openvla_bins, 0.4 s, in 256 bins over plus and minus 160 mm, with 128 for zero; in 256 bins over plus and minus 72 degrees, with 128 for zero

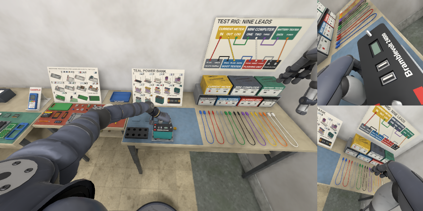R 316 -32 285, 0 70 71, 34 -67 66, 96, tips 15 -12 123, 21 106 124, 4 106 125, -13 107 122, -28 104 102. L 42 152 863, 0 70 71, -100 4 -4, 15, tips 15 -31 124, 24 -61 125, 7 -61 124, -10 -40 59, -21 -39 54. Base. Camera 741, 0 -70 -71

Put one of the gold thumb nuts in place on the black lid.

128 128 128 128 128 128 255 128 128 128 128 128 128 128 128 128 128 128 128 128 128 128 125 93 89 128 125 125 0 128 128 128 128 128 128 127 127 128 128 127 126 128 127 127 128 128 128
